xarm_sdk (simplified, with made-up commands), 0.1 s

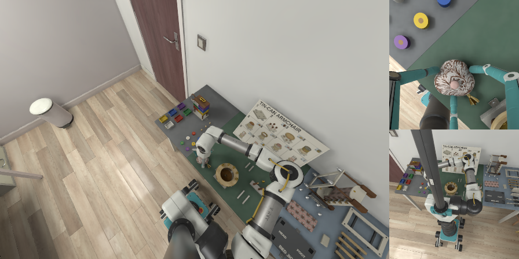R 321 195 824, 0 0 -100, 30 -95 0, 69, tips 0 -40 199, 36 21 200, -36 20 200. Base. Camera 114 45 1773, 30 33 -89, 74 -68 0
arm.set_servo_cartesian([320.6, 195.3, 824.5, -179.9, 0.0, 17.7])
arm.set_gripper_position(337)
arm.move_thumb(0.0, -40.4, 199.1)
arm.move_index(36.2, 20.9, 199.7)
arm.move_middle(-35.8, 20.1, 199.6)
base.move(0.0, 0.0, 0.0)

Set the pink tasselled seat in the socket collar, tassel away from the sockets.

arm.set_servo_cartesian([321.1, 189.7, 871.7, -179.9, 0.1, 4.2])
arm.set_gripper_position(267)
arm.move_thumb(0.0, -38.8, 198.9)
arm.move_index(33.0, 19.0, 199.1)
arm.move_middle(-33.8, 19.1, 199.6)
base.move(0.1, -0.1, 0.0)
